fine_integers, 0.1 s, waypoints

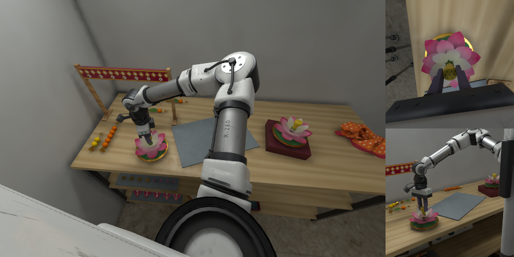R 579 348 98, 0 0 -100, 85 53 0, 29. Base. Camera 243 23 662, 61 19 -77, 30 -95 0
57858,34846,9795,15172,27487,6,2932,0,0,0

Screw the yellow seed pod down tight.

57805,34859,9859,17053,26362,4,0,-12,-19,0
